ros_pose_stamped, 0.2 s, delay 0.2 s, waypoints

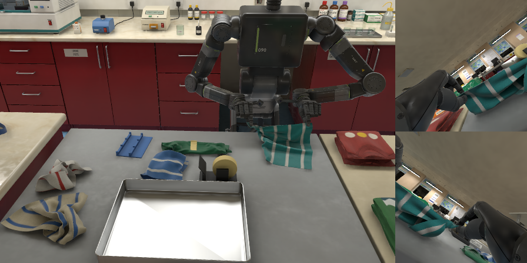R 404 -109 868, 89 10 -45, 45 5 89, 0, tips 14 43 125, 18 53 126, 7 45 63, -10 43 56, -22 42 51. L 406 119 872, 85 0 -53, -53 1 -85, 0, tips 16 -40 124, 17 -54 125, 7 -45 63, -10 -43 56, -22 -42 51. Base. Camera 1579 -262 1520, -86 -4 -51, -5 100 0
right_pose: {position: {x: 0.4038, y: -0.1094, z: 0.8680}, orientation: {x: 0.566, y: 0.636, z: 0.392, w: 0.348}}
right_gripper: {position: 0.0000}
right_thumb: {thumb_x: 0.0143, thumb_y: 0.0430, thumb_z: 0.1250}
right_index: {index_x: 0.0182, index_y: 0.0534, index_z: 0.1263}
right_middle: {middle_x: 0.0066, middle_y: 0.0448, middle_z: 0.0626}
right_ring: {ring_x: -0.0101, ring_y: 0.0426, ring_z: 0.0556}
right_little: {little_x: -0.0219, little_y: 0.0418, little_z: 0.0508}
left_pose: {position: {x: 0.4061, y: 0.1186, z: 0.8721}, orientation: {x: -0.616, y: 0.620, z: -0.343, w: 0.344}}
left_gripper: {position: 0.0000}
left_thumb: {thumb_x: 0.0165, thumb_y: -0.0398, thumb_z: 0.1236}
left_index: {index_x: 0.0168, index_y: -0.0540, index_z: 0.1245}
left_middle: {middle_x: 0.0066, middle_y: -0.0448, middle_z: 0.0628}
left_ring: {ring_x: -0.0101, ring_y: -0.0429, ring_z: 0.0561}
left_little: {little_x: -0.0217, little_y: -0.0417, little_z: 0.0511}
base: {forward: 0.0000, left: 0.0000, turn_left: 0.000}

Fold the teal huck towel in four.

right_pose: {position: {x: 0.3639, y: -0.1112, z: 0.8380}, orientation: {x: 0.571, y: 0.637, z: 0.386, w: 0.345}}
right_thumb: {thumb_x: 0.0168, thumb_y: 0.0579, thumb_z: 0.1195}
right_index: {index_x: 0.0199, index_y: 0.0358, index_z: 0.1190}
right_middle: {middle_x: 0.0066, middle_y: 0.0448, middle_z: 0.0630}
right_ring: {ring_x: -0.0097, ring_y: 0.0413, ring_z: 0.0568}
right_little: {little_x: -0.0212, little_y: 0.0408, little_z: 0.0520}
left_pose: {position: {x: 0.3662, y: 0.1168, z: 0.8421}, orientation: {x: -0.612, y: 0.617, z: -0.349, w: 0.350}}
left_thumb: {thumb_x: 0.0166, thumb_y: -0.0506, thumb_z: 0.1197}
left_index: {index_x: 0.0184, index_y: -0.0439, index_z: 0.1205}
left_middle: {middle_x: 0.0066, middle_y: -0.0448, middle_z: 0.0627}
left_ring: {ring_x: -0.0105, ring_y: -0.0424, ring_z: 0.0555}
left_little: {little_x: -0.0213, little_y: -0.0417, little_z: 0.0511}
base: {forward: 0.0004, left: 0.0000, turn_left: 0.000}
